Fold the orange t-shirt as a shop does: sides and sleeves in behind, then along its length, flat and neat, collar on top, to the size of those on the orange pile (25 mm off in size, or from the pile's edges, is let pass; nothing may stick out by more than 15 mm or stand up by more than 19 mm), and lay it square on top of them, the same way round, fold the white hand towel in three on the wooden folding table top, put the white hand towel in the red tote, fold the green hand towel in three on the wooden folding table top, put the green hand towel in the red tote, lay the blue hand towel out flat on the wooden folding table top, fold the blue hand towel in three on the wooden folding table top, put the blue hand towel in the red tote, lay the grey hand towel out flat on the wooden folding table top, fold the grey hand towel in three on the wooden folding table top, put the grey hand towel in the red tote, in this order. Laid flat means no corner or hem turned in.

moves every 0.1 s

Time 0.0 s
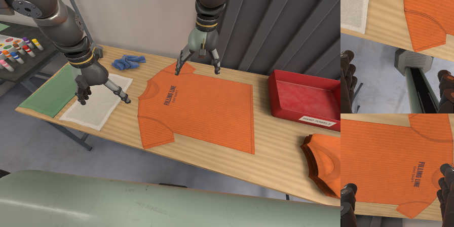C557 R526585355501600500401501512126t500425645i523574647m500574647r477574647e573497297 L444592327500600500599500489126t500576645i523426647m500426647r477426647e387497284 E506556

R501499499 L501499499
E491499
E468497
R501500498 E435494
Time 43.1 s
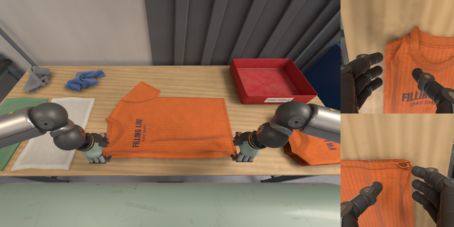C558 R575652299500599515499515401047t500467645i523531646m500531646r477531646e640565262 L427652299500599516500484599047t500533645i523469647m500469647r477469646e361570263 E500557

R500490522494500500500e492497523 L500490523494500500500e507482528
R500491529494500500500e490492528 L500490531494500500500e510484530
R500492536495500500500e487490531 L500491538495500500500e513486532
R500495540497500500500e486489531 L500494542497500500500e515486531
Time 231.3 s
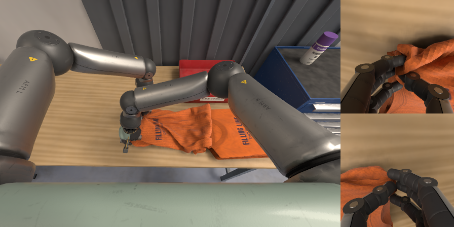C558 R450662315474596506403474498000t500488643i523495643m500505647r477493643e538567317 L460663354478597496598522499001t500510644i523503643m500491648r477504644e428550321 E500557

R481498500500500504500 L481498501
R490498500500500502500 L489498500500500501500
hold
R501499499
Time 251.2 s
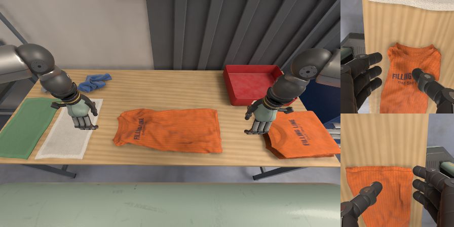C558 R587635322500600500499500400048t500467645i523533647m500532647r477533647e636539274 L413635329500600499500501600047t500532644i523468646m500468646r477468646e366539279 E500557

R486520531t500499500i500499500m500500499r500499500 L515520524t500501500i500500501m500501500r500500501
R485520531t500499500 L515520524
R485520532m500501500 L514520524i500499500r500499500
R485521532 L514521525
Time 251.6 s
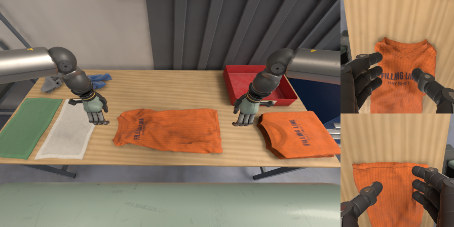C558 R581644337500600499499499400047t500467645i523531647m500531646r477532647e627541289 L420645340500600499500501600046t500533644i523468647m500469646r477468647e374542291 E500557

R486521532e473507531 L515521526
R486521532 L515521525
R486521532 L515520525501501500500
R485521532 L515521525
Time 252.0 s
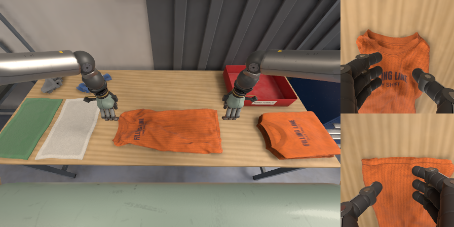C558 R575655351500600499499499400047t500467645i523531647m500532646r477532647e615545301 L426655351500600500501500600047t500533644i523468647m500469646r477468647e384547302 E500557

R486521531 L514521524
R487524528 L513523522
R488526525 L512525521
R490527521 L510528517e529516516
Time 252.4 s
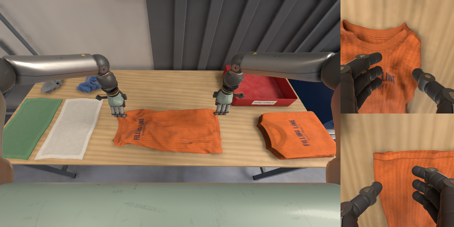C558 R570664363500600499499499400047t500467645i523531647m500532646r477532647e602553310 L431664361500600500501500600047t500533644i523468647m500469646r477468647e396554309 E500557

R492528516 L508529514e527519513
R494527511 L506526511e524519510
R495523507 L505523507e520519507
R498513503 L503513503
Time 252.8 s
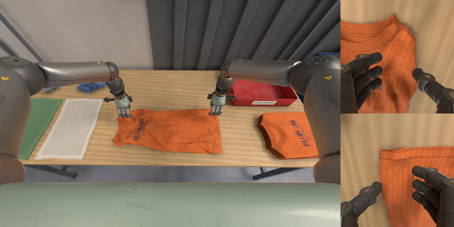C558 R567676370500600499499499400047t500467645i523531647m500532646r477532647e592562314 L435676367500600500501500600047t500533644i523468647m500469646r477468647e405562314 E500557

R500503500
hold
hold
hold
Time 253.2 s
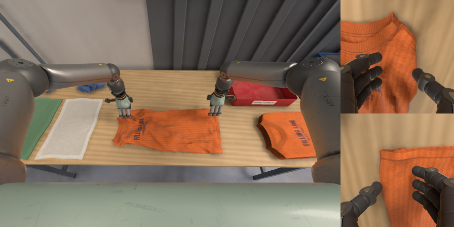C558 R566679370500600500499500400047t500467645i523531647m500532646r477532647e591563314 L435679368500600500501500600047t500533644i523468647m500469646r477468647e406562314 E500557

hold
R500501494 L500501499
R500503487 L500503499
R501505482 L499505499
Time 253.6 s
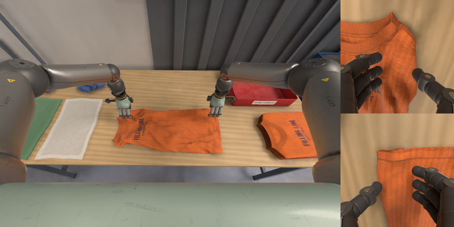C558 R566679368500600500499500400047t500467645i523531647m500532646r477532647e593563313 L435679368500600500501500600047t500533644i523468647m500469646r477468647e406563314 E500557

R501505481 L499505498
R501507481 L499506498500500501500
R501509482 L499508499
R501511485 L500510499
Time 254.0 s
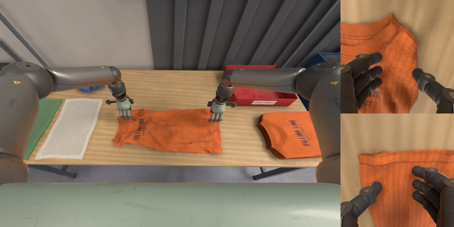C558 R567683361500600500499500400047t500467645i523531647m500532646r477532647e598564311 L435683368499600500501500600047t500533644i523468647m500469646r477468647e408565314 E500557

R500511489 L500511498
R500511493 L500511499
R500511495 L500510499
R500506498 L500506498
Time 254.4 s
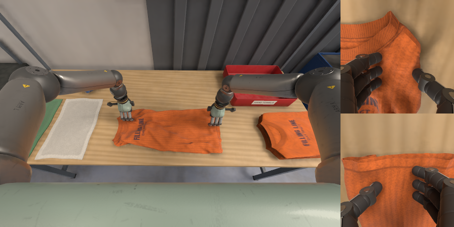C558 R567688357500600500499500400047t500467645i523531647m500532646r477532647e598567310 L435688368499600500501500600047t500533644i523468647m500469646r477468647e410569314 E500557

R500501499
hold
hold
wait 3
R500500499 L500500499
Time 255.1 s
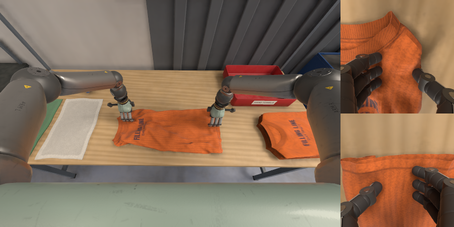C558 R567689358500600500499500400047t500467645i523531647m500532646r477532647e598567310 L435688368499600500501500600047t500533644i523468647m500469646r477468647e410569314 E500557

R500501499 L500501499
R500502498 L500502499
R500502499 L499502499
R500502499
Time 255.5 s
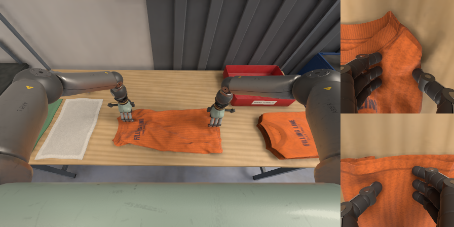C558 R567690358500600500499500400048t500467645i523532647m500532646r477532647e598568310 L435689368499600500501500600047t500533644i523468647m500469646r477468647e410570314 E500557

R500502499 L500501498
L500502498t500500501
hold
L500501499
R500502499m500500501 L500502499
Lt500501500
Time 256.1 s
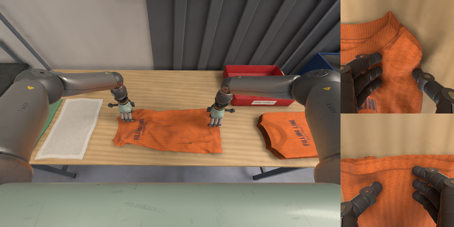C558 R567690358500600500499500400048t500467645i523532647m500532647r477532647e597568311 L435690368499600500501500600046t500533645i523468647m500469646r477468647e411570315 E500557

hold
Ri500501500 Lm500499501
Lr500501500
Ri500499500m500499500 Lt500500501i500501500
Rt500504500i500496500m500495500r500496500 Lt500496500i500504500m500504500r500504500
Ri500495500r500495500 Lt500495500i500505500m500505500r500505500
Rt500505500i500495500m500495500r500495500 Lt500495500i500505500m500505500r500505500
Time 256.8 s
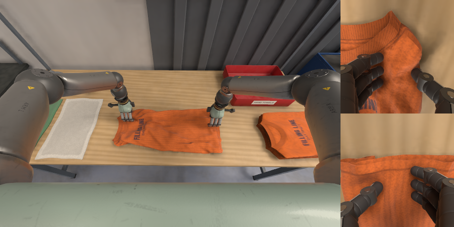C558 R567690358500600500499500400043t500468645i523529647m500528647r477529647e597568311 L435690369499600500501500600041t500531645i523471647m500472647r477471647e411570315 E500557

Rt500505500i500495500m500495500r500495500 Lt500495500i500505500m500505500r500505500
Ri500495500m500495500r500495500 Lt500495500i500505500m500505500r500505500
Rt500505500i500495500m500495500r500495500 Lt500495500i500505500m500505500r500505500
R501501498i500495500m500495500r500495500 Lt500495500i500505500m500505500r500505500
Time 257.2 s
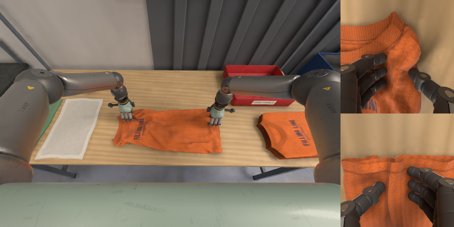C558 R567690358500600500499500400034t500472645i523523646m500523647r477523647e597568311 L435690369499600500501500600031t500526645i523476647m500477647r477476646e411570315 E500557

Rt500505500i500495500m500495500r500495500 Lt500495500i500505500m500505500r500505500
R500502499t500505500i500495500m500495500r500495500 Lt500495500i500505500m500505500r500505500
R500502499i500495500m500495500r500495500 Lt500495500i500505500m500505500r500505500
Rt500504500i500495500m500495500r500495500 Lt500495500i500505500m500505500r500505500
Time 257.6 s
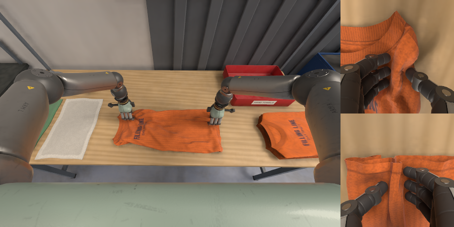C558 R567690358500600500499500400024t500476645i523517646m500518647r477518647e597568311 L435690369499600501501499600021t500522645i523481647m500483647r477482647e411570315 E500557

Rt500504500i500495500m500495500r500495500 Lt500495500i500505500m500505500r500505500
Rt500504500i500495500m500495500r500495500 Lt500495500i500505500m500505500r500505500
Rt500504500i500495500m500495500r500495500 Lt500495500i500505500m500505500r500505500
Rt500504500i500495500m500495500r500495500 Lt500495500i500505500m500505500r500505500
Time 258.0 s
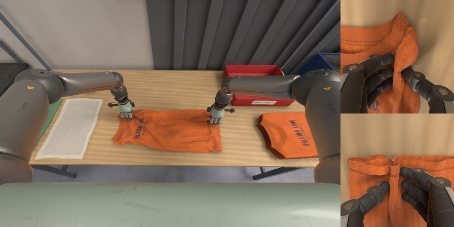C558 R567690358500600500499500400016t500480645i523512646m500513647r477513647e597568311 L435690369499600501501499600012t500517645i523487647m500488647r477487647e411570315 E500557

Rt500504500i500495500m500495500r500494500 Lt500495500i500505500m500505500r500505500
Rt500504500i500495500m500494500r500494500 Lt500495500i500505500m500505500r500505500
Rt500504500i500495500m500494500r500494500 Lt500494500i500505500m500506500r500506500
Rt500504500i500495500m500494499r500494499 L499502498t500499500i500506500m500506500r500506500
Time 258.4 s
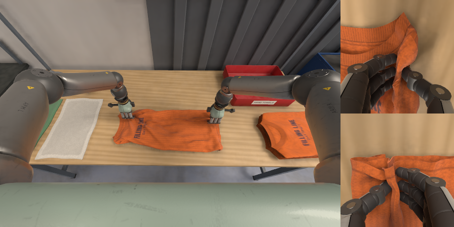C558 R567690358500600500499500400007t500483645i523506647m500507647r477507647e597568311 L435690369499600501501499600005t500514646i523492647m500492648r477492647e411570315 E500557

Rt500504500i500495500m500494499r500494499 Li500506499m500507499r500506499
Rt500504501i500495500m500494500r500494500 Li500506499m500508499r500507499
Rt500502499i500499499m500498499r500499499 L499502498t500497499i500501499m500503499r500502499
Rt500508497i500496498m500494497r500496498 Lt500491496i500503498m500505497r500503498
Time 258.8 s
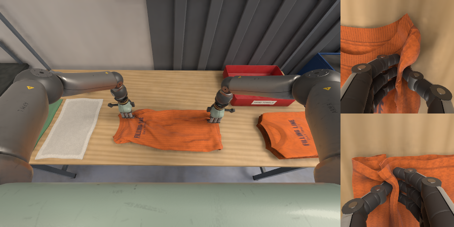C558 R567690358500600500499500400004t500484645i523503647m500505648r477502647e597568311 L435689368499600500501500600004t500516646i523496647m500495648r477496647e411570315 E500557

Rt500515494i500493497m500491496r500493497 Lt500485494i500506497m500508496r500506497
Rt500516494i500492497m500489496r500492497 Lt500482492i500508496m500510495r500508496
Rt500515494 Lt500483493i500507497r500507497
hold
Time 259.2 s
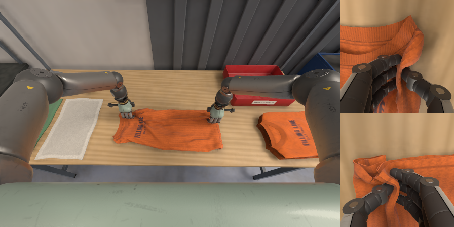C558 R567690358500600500499500400002t500486644i523498645m500505647r477499645e597568311 L435690368500600500501500600002t500514645i523498645m500494647r477497646e411570315 E500557

Rr500496498 L500502498
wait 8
L500503498
hold
L500502497
hold
L499502498
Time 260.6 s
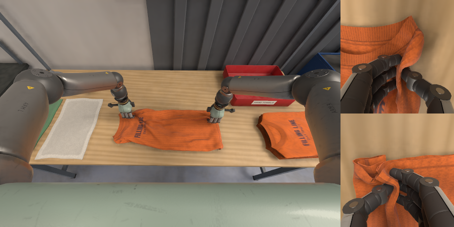C558 R567690358500600500499500400002t500486644i523498645m500505647r477499645e597568311 L435690368499600500501500600002t500514645i523498645m500494647r477497646e411570315 E500557

hold
hold
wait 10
R501494498 L499494496
R501484498 L499485494
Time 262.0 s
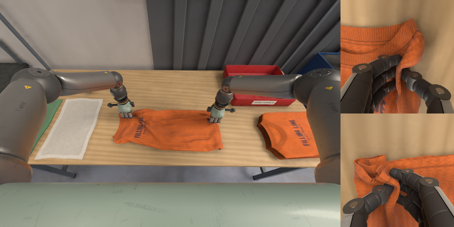C558 R567688358500600500499500400002t500487644i523497645m500506648r477499645e598567310 L434688367499600500501500600002t500513645i523498645m500493647r477497646e410569314 E500557

R501476498 L499477493
R502471497 L498472491499500499500
R502470495 L498469488
R501470493499500500500 L499469487
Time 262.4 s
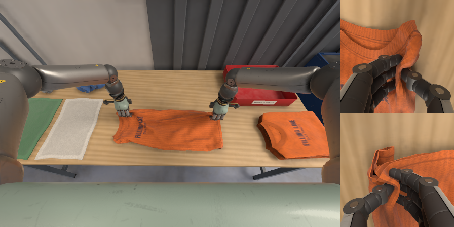C558 R568678357500600500499500400002t500487644i523497644m500506648r477499645e603560309 L434678364500600499501501600002t500513645i523499645m500493647r477497646e402562312 E500557

R500469492 L499469486499499500500
R500470491498500500500 L499471486498500500500
R500471490 L500471485498500500500
R500471489498500500500 L500470484
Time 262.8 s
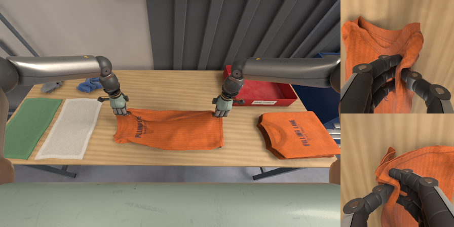C558 R568663352500600498499498400002t500487644i523497644m500506648r477499645e608553306 L434663357500600498501502600002t500513645i523499645m500493647r477497646e395554309 E500557

R500470489e506481497 L500470483498500500500
R500470490499500500500 L500471483
R501472490498500500500 L500472485e492483494
R500475490 L500474486498500500500
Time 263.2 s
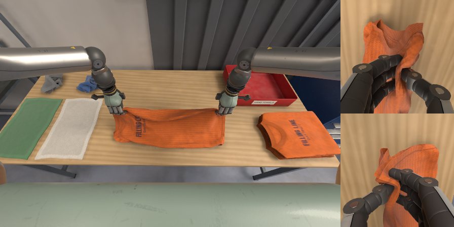C558 R568652349500600496499496400002t500487644i523497644m500506648r477499645e612545304 L434652352500600496501504600002t500513645i523499645m500493647r477497646e389546306 E500557

R500478492 L499477487
R500481493499500500500 L500482490
R500489495 L500489494
R500496498 L500496497
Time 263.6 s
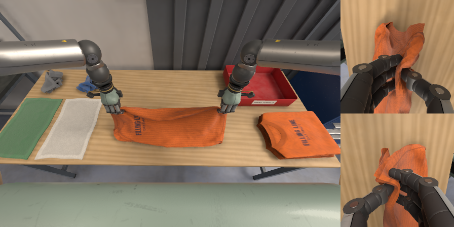C558 R568645346500600495499495400002t500487644i523497644m500506648r477499645e614542302 L434645348500600495501505600002t500513645i523499645m500493647r477497646e387542303 E500557

hold
hold
hold
R500499498
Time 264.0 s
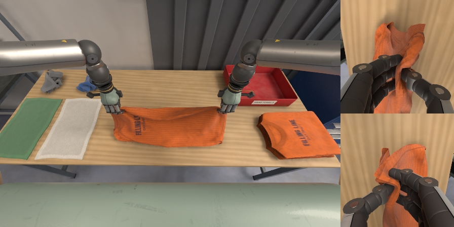C558 R568645346500600495499495400002t500487644i523497644m500506648r477499645e614542302 L434645348500600494501506600002t500513645i523499645m500493647r477497646e387542303 E500557

R501499498 L499499498
R503499499 L497499499
R504499499 L497499499
R503499499 L497499499
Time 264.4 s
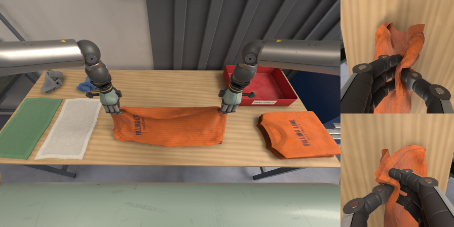C558 R569645346500600495499495400002t500487644i523497644m500506648r477499645e614542301 L433645348500600494501506600002t500513645i523499645m500493647r477497646e386542303 E500557

R503499499 L497499499
R504499499 L496499499
R504499499 L496499499
R503499498 L496499499
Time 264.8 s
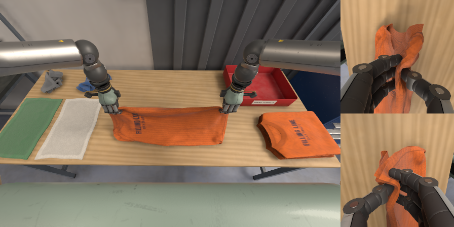C558 R570645346500600495499495400002t500487644i523497644m500506648r477499645e615542301 L431645348500600494501506600002t500513645i523499645m500493647r477497646e385542302 E500557

R503499498 L497499499
R503499499 L497499499
R503499499 L497499499
R504499499 L496499498
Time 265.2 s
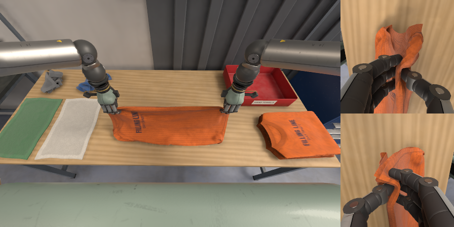C558 R571645346500600495499495400002t500487644i523497644m500506648r477499645e616542300 L430645348500600494501506600002t500513645i523499645m500493647r477497646e385542302 E500557

R504499499 L496499498
R499499499 L501499499
hold
hold
